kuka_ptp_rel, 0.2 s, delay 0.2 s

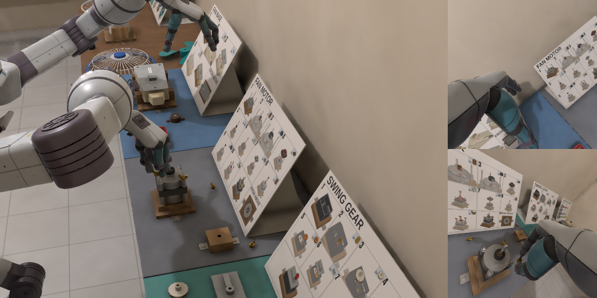R joints 151 26 -102 126 80 -105 135, 607 -21 152, 4 -3 -100, 77 -64 5, 10, tips 22 36 153, 24 77 155, 9 55 84. L joints 119 66 -47 108 75 -97 34, 709 397 321, 0 0 -100, -100 0 0, 119, tips 22 14 152, 30 -130 154, 6 -130 154. Torso joints 291. Camera 737 -1275 1004, 3 84 -54, 100 -5 -2

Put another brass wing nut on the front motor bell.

R: PTP_REL {A1 -1.07, A2 -0.70, A3 -0.59, A4 -0.75, A5 -1.19, A6 0.37, A7 0.22}
R: GRIP(0.0)
